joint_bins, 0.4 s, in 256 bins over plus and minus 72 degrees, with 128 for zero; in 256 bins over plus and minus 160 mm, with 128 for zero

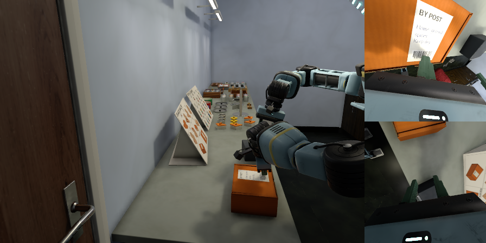R joints 116 65 -101 124 77 -79 -23, 443 -301 175, 25 -3 -97, 96 -10 25, 40. L joints 92 9 -85 76 95 -68 58, 469 -96 95, -18 -46 -87, -3 -88 47, 0. Torso joints 468. Base. Camera 647 817 552, 14 -95 -27, -99 -13 -4

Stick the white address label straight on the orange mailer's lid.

128 128 128 128 128 128 128 94 128 128 128 128 128 128 128 0 128 128 128 128
